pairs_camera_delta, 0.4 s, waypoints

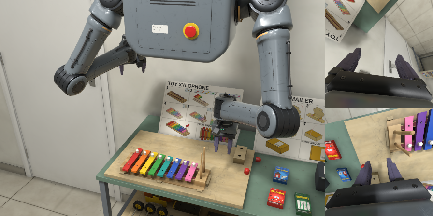R 251 171 1336, 1 89 45, -93 -15 32, 42. L -145 -183 1564, -9 57 82, -97 13 -20, 94. Base. Camera 944, -3 -89 -46

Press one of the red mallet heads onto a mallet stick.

R: position x=+123 y=+71 z=+78 rotation rx=+0.4 ry=+0.2 rz=-0.4 | L: position x=+0 y=+0 z=+0 | base forward=+0 left=+0 turn_left=+0.0
